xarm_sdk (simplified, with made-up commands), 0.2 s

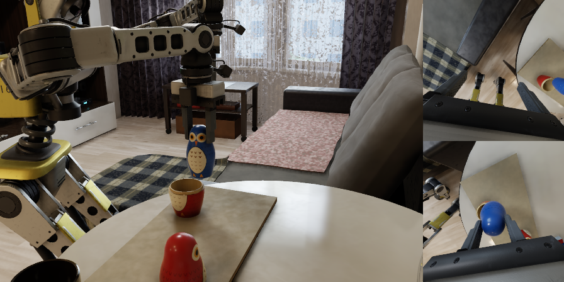R 445 -279 200, 1 0 -100, 84 -54 0, 48. L 472 40 278, 0 0 -100, 0 -100 0, 110. Base. Camera 490 -1098 458, -2 95 -31, 100 1 -3
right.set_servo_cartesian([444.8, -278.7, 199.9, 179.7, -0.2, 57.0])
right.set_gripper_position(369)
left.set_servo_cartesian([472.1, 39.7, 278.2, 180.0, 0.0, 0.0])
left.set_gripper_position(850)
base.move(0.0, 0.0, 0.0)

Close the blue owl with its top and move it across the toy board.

right.set_servo_cartesian([416.4, -281.5, 191.7, 179.9, 0.0, 42.9])
right.set_gripper_position(294)
left.set_servo_cartesian([472.0, 40.0, 277.7, 180.0, 0.0, 0.0])
